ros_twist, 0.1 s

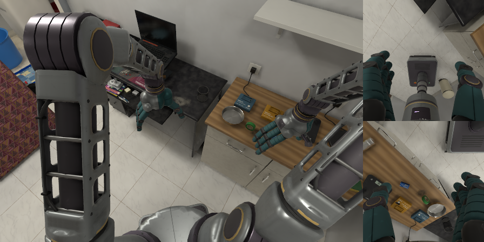R 411 -608 1009, 0 0 -100, 0 100 0, 202, tips 0 -121 231, 37 127 231, 0 113 235, -37 112 236. L 653 -20 1039, 0 0 -100, 0 -100 0, 202, tips 0 120 232, 37 -117 234, 0 -117 234, -37 -117 234. Camera 46 -18 1911, 54 -11 -83, -20 -98 0

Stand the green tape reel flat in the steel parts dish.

right_twist: {linear: {x: 0.000, y: 0.000, z: 0.000}, angular: {x: 0.00, y: 0.00, z: 0.00}}
right_gripper: {position: 0.175}
right_thumb: {thumb_x: 0.000, thumb_y: -0.014, thumb_z: -0.009}
right_index: {index_x: 0.000, index_y: 0.000, index_z: 0.000}
right_middle: {middle_x: 0.000, middle_y: -0.016, middle_z: -0.006}
right_ring: {ring_x: 0.000, ring_y: -0.033, ring_z: 0.007}
left_twist: {linear: {x: 0.000, y: 0.000, z: 0.000}, angular: {x: 0.00, y: 0.00, z: 0.00}}
left_gripper: {position: 0.202}
left_thumb: {thumb_x: 0.000, thumb_y: 0.000, thumb_z: 0.000}
left_index: {index_x: 0.000, index_y: 0.000, index_z: 0.000}
left_middle: {middle_x: 0.000, middle_y: 0.000, middle_z: 0.000}
left_ring: {ring_x: 0.000, ring_y: 0.000, ring_z: 0.000}
